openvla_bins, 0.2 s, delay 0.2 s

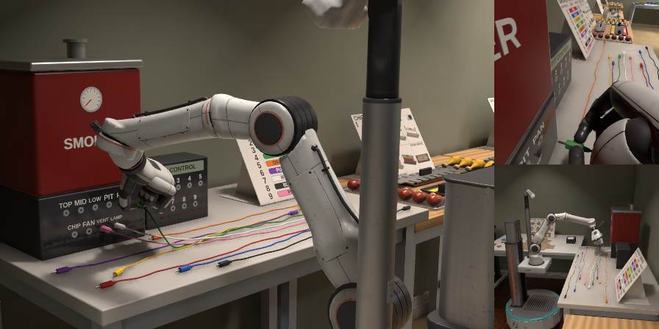R -275 111 1719, -35 76 54, 75 -12 65, 0, tips 25 56 154, 26 83 155, 9 64 89, -15 61 79, -31 60 72. Base. Camera 522, 0 -98 -18

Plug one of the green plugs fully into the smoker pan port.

123 127 132 127 127 126 0 128 128 128 128 128 128 128 128 128 128 128 128 128 128 128 128 128 128
